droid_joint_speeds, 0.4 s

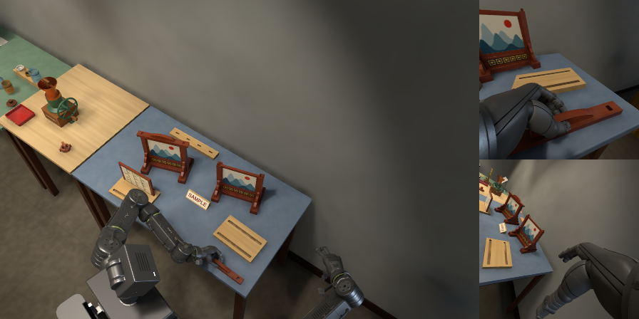R joints 97 46 -72 44 126 -81 -53, 639 -316 1145, 10 33 -94, 54 78 33, 81, tips 13 -10 103, 19 89 104, 5 89 105, -9 34 56, -18 33 50. L joints 60 43 -99 127 3 -64 133, 436 26 831, 16 -60 -79, -97 -25 0, 12, tips 13 -24 105, 21 -49 105, 6 -49 105, -8 -34 55, -18 -33 50. Torso joints 691. Base. Camera 18 -502 2523, 41 43 -81, 76 -65 4

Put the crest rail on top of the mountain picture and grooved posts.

[0.00, 0.00, 0.00, 0.00, 0.00, 0.00, 0.00, 0.00, 0.000, 0.000, 0.000, 0.000, 0.000, 0.000, 0.000, 0.000, 0.000, 0.000, 0.000, 0.000, 0.000, 0.000, 0.000, 0.00, 0.00, 0.00, 0.00, 0.00, 0.00, 0.00, 1.00, 0.005, -0.046, -0.015, -0.006, 0.021, -0.006, -0.002, 0.011, -0.008, 0.000, 0.000, -0.003, 0.000, 0.000, -0.006, 0.000, 0.000, 0.000, 0.000]
